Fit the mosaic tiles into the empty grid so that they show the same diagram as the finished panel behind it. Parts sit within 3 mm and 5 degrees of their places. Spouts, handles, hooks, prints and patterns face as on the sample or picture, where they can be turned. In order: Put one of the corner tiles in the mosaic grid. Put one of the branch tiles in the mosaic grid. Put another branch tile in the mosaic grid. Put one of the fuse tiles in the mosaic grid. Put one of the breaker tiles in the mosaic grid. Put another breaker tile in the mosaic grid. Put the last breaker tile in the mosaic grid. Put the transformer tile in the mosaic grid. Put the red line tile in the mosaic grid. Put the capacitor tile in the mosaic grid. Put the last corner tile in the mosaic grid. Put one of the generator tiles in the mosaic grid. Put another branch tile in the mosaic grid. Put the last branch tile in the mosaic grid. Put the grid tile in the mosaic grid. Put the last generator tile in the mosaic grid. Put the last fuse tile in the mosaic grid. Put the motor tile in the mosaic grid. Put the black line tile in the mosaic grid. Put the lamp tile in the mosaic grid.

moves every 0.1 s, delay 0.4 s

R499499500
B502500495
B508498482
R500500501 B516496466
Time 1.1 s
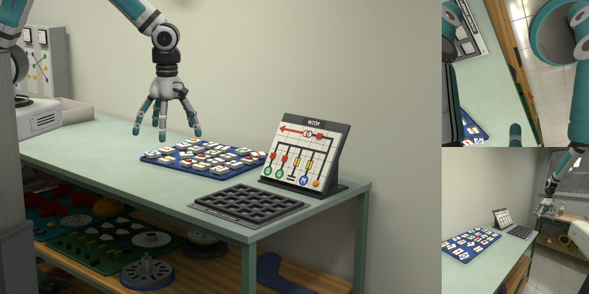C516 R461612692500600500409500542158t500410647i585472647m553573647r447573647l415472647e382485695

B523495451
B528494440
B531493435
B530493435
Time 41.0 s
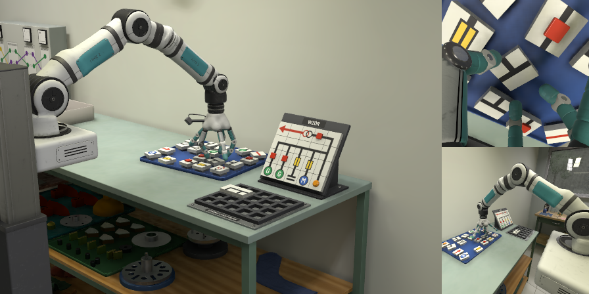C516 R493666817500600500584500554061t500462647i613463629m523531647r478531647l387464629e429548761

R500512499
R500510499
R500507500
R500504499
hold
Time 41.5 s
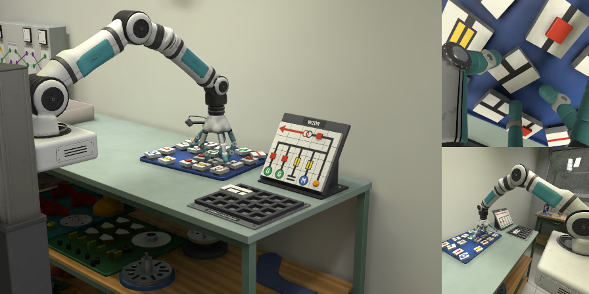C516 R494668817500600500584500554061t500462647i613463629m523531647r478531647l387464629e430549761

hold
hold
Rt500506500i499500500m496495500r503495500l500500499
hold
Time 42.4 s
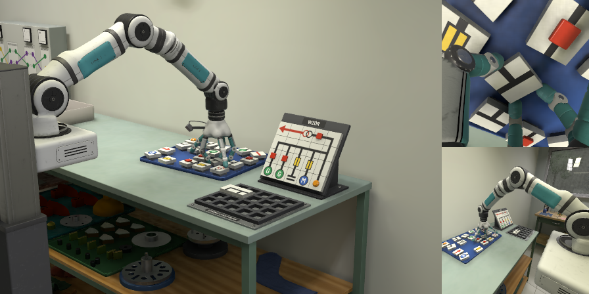C516 R494672817500600500585500553052t500466647i611464629m520528647r480528647l388464629e431551762

Rt500507498m497495498r503494498
Rm497495498
Rt500508497m497494498r502493498
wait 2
R500491499
R500482498
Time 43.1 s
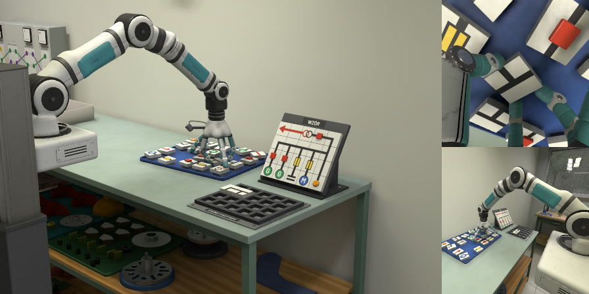C516 R494672817500600500585500553050t500467647i612464629m519527647r481527647l389464629e431551762

R501469493
R503461486500499500500
R507464472
R511473459500498500500
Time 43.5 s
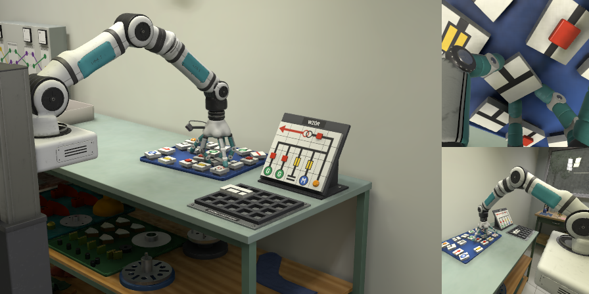C516 R494671817500600500585500553049t500467647i612464629m519526646r481526647l389464629e430550761

R514484452500497500500
R515493450500497501500
R515498449500496501500
R515499449500496500500
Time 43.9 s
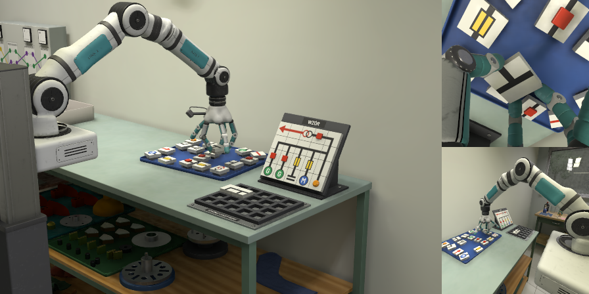C516 R495657811500600500584500554049t500467647i612464629m519526646r481526647l389464629e428541756

R514499448500496500500
R514499449500496500500
R514499449500496501500
R514499449500496501500
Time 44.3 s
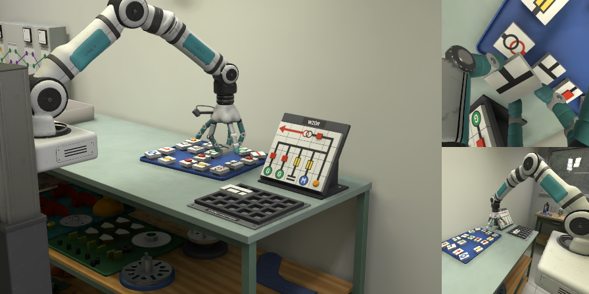C516 R502653790499600501581500558049t500467647i612464629m519526646r481526647l389464629e429534745

R514499449500497500500
R514499449500497500500
R514499449500496500500
R514501450500496500500
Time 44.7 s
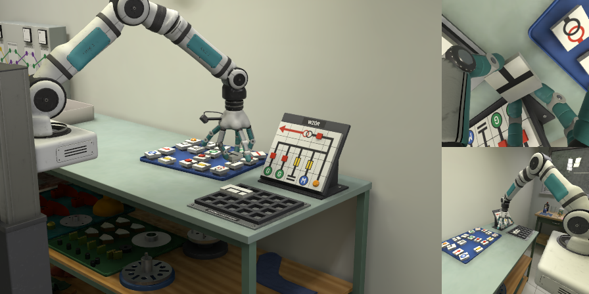C516 R509653768499600502577500563049t500467647i612464629m519526646r481526647l389464629e432532735

R513504450500497500500
R513510452500497500500
R511521460
R508529470
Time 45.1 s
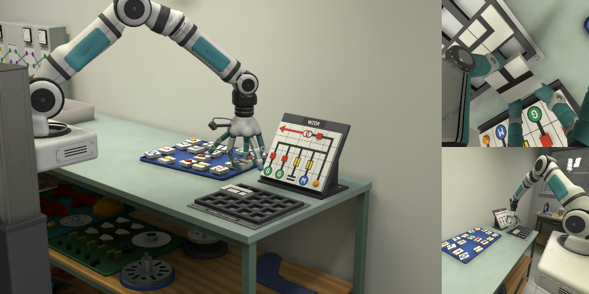C516 R515653746498600503574500568049t500467647i612464629m519526646r481526647l389464629e435532725

R504527484
R500519495
R498509500
hold
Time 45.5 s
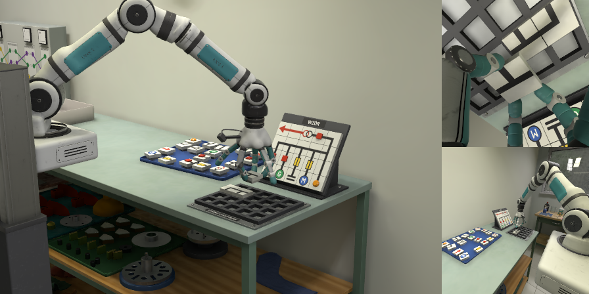C516 R521658726498600503571500571049t500467647i612464629m519526646r481526647l389464629e440536716

hold
hold
hold
hold
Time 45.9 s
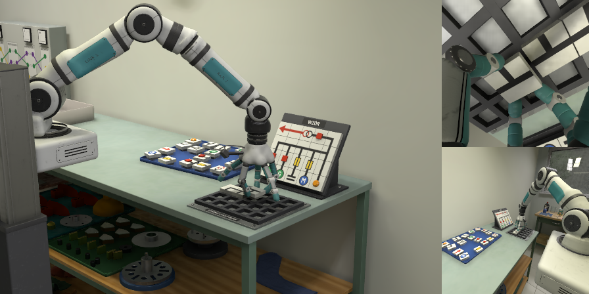C516 R523667722498600503571500571049t500467647i612464629m519526646r481526647l389464629e444541715

R498498501
hold
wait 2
R499500500500499501500
R500502501500498501500
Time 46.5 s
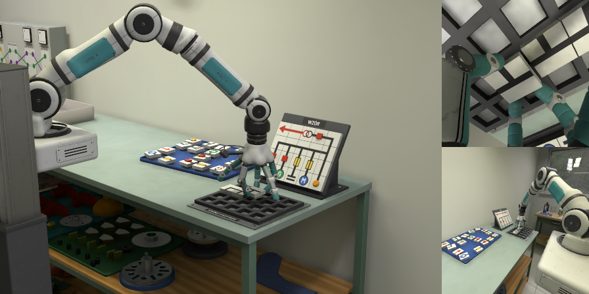C516 R522667722498600503571500571049t500467647i612464629m519526646r481526647l389464629e444541715

R500505501
R499506500
hold
R499500499
hold
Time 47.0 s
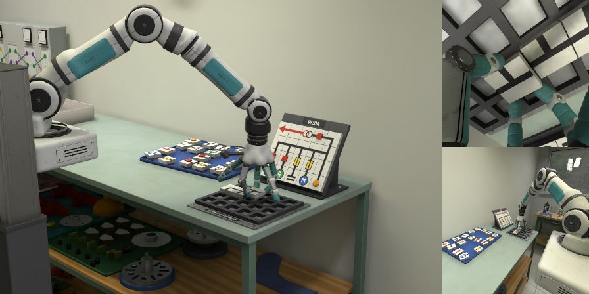C516 R523668722497600503570500572049t500467647i612464629m519526646r481526647l389464629e444542715

hold
R499500500t500501500m501500500r500501500
Rt500501500m501500500r500500501
Rt500500499m500501500r499500500
Rt500500499
Rt500499500m501500500r499500500
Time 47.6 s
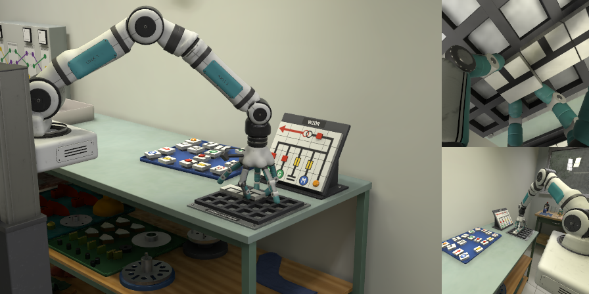C516 R522669722497600503569500572049t500467647i612464629m519527646r481526647l389464629e445543715

Rt500499500m501501500r499501500
Rt500497500m502502500r498503500
Rt500494500m504505500r496505500
Rt500495500i501500500l499500500
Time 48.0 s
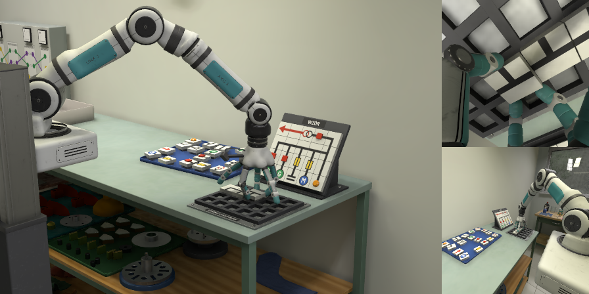C516 R522670722497600503570500572052t500465646i612464629m519528647r480527647l389464629e445543715

Rt500498500i500500501l500500501
Ri500500501m501501500l500500501
Ri500500501l499500500
hold
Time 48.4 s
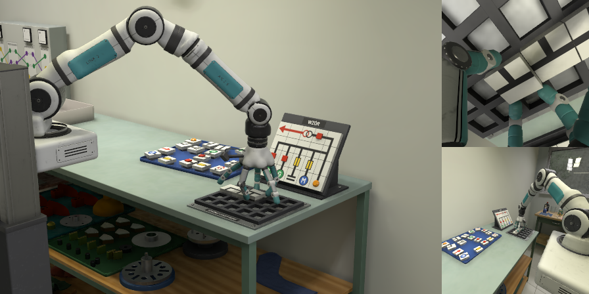C516 R522670722497600503570500572061t500461647i612463629m522531647r478531647l388464629e445543715

hold
R499487499t500504500i501500499m498497500r503496500
R500476499t500507500m496494500r505493500
R498481500499501498500t500510500m494491500r506491500
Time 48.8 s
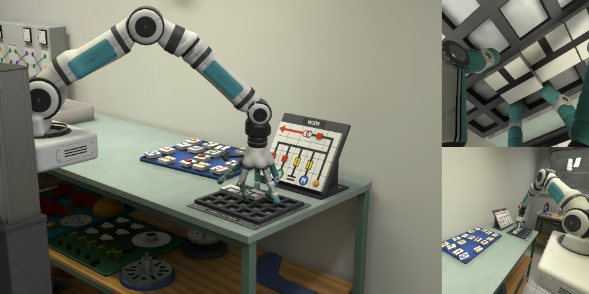C516 R522670722497600503570500572065t500460647i613463629m523533647r476533647l387463629e445543715

R496494501498501497500t500510500m494490500r507491500
R497500501498500498500t500511500m493490500
R498501500499500499500t500505500m497495500r504495500
Rt500505500m497496500r503496500
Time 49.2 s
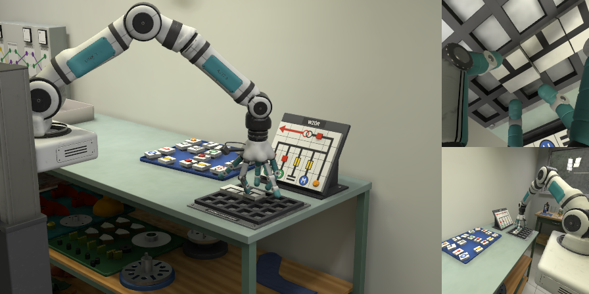C516 R523664722497600502570500572055t500465647i611464631m521529647r479528647l388464630e443540715

R499500500t500507497i501500499m496494497r505493497l501500500
R499501500t500501500i502499498m498498500r501498500l499499499
R499502500t500500501i503499497r500499500l498499498
R499502500i503499497r499501501
